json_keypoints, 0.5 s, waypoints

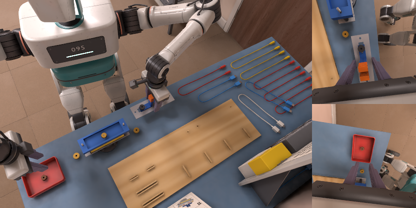R 485 -218 122, -3 15 -99, -98 -19 0, 36. L 359 232 67, 0 1 -100, -98 -18 0, 57. Base. Camera 759 33 923, -40 22 -89, 34 94 8
{"right": {"points": [488.7, -236.2, 240.9, 513.0, -212.4, 122.4, 457.6, -223.2, 122.3]}, "left": {"points": [359.8, 231.1, 187.3, 321.4, 224.8, 67.4, 397.3, 239.1, 67.2]}, "base": [0.0, 0.0, 0.000]}

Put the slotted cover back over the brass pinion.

{"right": {"points": [487.7, -235.9, 240.6, 512.1, -212.2, 122.1, 456.7, -222.9, 122.0]}, "left": {"points": [362.8, 222.5, 256.9, 330.4, 217.1, 136.9, 394.7, 229.7, 136.9]}, "base": [-0.7, 0.0, 0.000]}
